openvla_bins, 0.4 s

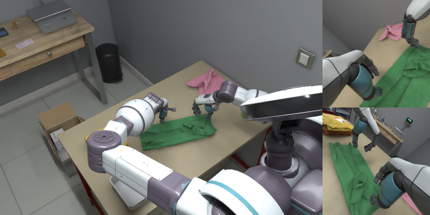R 225 42 1634, 5 70 71, -77 -43 47, 39, tips 21 28 153, 30 88 154, 6 88 155. L 11 55 1640, 7 70 71, -12 71 -69, 36, tips 21 -30 153, 30 -86 155, 6 -86 154. Base. Camera 1307, -5 -71 -70

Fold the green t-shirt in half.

140 136 118 127 94 97 83 128 128 128 128 128 128 128 128 128 164 115 137 134 150 149 77 128 128 128 128 128 128 128 128 128 128 128 128
